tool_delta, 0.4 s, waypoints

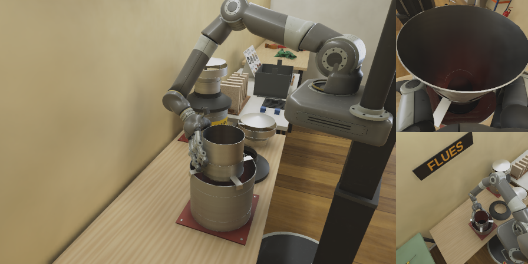R 72 538 838, 60 56 -57, -69 0 -72, 150, tips 0 -87 178, 30 94 176, 0 85 180, -30 94 176. Camera 809, 0 47 88, 100 0 0

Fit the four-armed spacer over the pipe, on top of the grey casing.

R499500500500499500493t500500500m500501500r500500500
